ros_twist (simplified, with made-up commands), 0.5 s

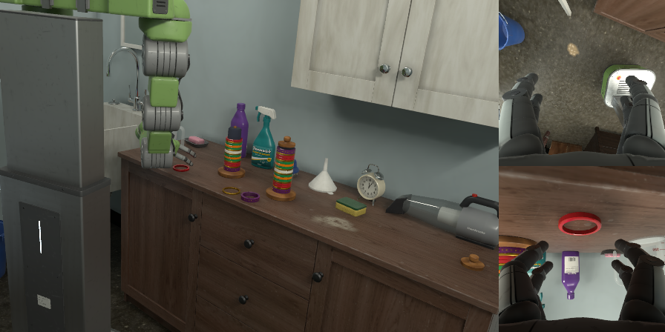R 622 53 57, 81 -10 -58, 12 99 0, 100, tips 19 -58 147, 18 58 147, -18 58 147, -18 -58 147. L 364 478 59, 0 0 -100, 0 -100 0, 126, tips 18 74 147, 18 -74 147, -18 -74 147, -18 74 147. Base. Camera -987 -876 646, 89 34 -31, 39 -92 9

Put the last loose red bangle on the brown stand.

right_twist: {linear: {x: 0.015, y: -0.001, z: -0.049}, angular: {x: 0.00, y: -0.02, z: -0.02}}
right_gripper: {position: 0.076}
right_thumb: {thumb_x: 0.000, thumb_y: 0.026, thumb_z: 0.000}
right_index: {index_x: 0.000, index_y: -0.028, index_z: 0.000}
right_middle: {middle_x: 0.000, middle_y: -0.029, middle_z: 0.000}
right_ring: {ring_x: 0.000, ring_y: 0.029, ring_z: 0.000}
left_twist: {linear: {x: 0.000, y: 0.000, z: 0.000}, angular: {x: 0.00, y: 0.00, z: 0.00}}
left_gripper: {position: 0.126}
left_thumb: {thumb_x: 0.000, thumb_y: 0.000, thumb_z: 0.000}
left_index: {index_x: 0.000, index_y: 0.000, index_z: 0.000}
left_middle: {middle_x: 0.000, middle_y: 0.000, middle_z: 0.000}
left_ring: {ring_x: 0.000, ring_y: 0.000, ring_z: 0.000}
cmd_vel: {linear: {x: 0.000, y: 0.000}, angular: {z: 0.000}}
